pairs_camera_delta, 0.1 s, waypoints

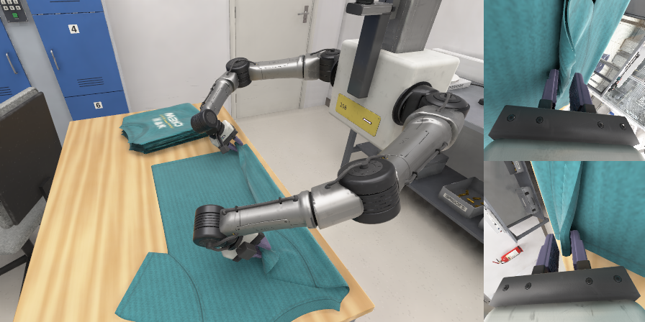R -21 -65 1093, 65 44 62, -67 71 20, 22. L 46 217 701, 65 44 62, 67 -71 -20, 21. Base. Camera 622, 0 -81 -58

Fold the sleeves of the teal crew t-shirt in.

R: position x=-2 y=+0 z=-1 rotation rx=+0.1 ry=+0.1 rz=-0.2 grip=+7 | L: position x=-2 y=-1 z=-2 rotation rx=-0.3 ry=-0.5 rz=+0.1 grip=+8 | base forward=+0 left=+1 turn_left=+0.0
